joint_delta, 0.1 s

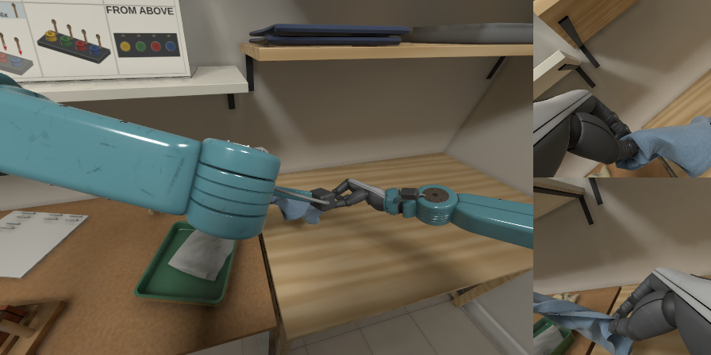R joints 56 87 -67 117 149 -13 -6, 482 -256 190, 8 87 -49, 100 -6 4, 0, tips 14 41 125, 16 52 126, 6 45 63. L joints 125 8 -95 120 55 -89 113, 452 -68 306, 31 -15 -94, -94 9 -32, 0, tips 17 -39 125, 21 -53 126, 5 -48 126. Torso joints 245. Base. Head -12 38. Camera 178 -18 552, 77 -16 -62, -21 -98 0

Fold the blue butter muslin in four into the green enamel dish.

R557524502504342440637500t505531485i506469484m500500500 L475516496527466512537500t502466483i498523489m500512493 B500500500 E499500
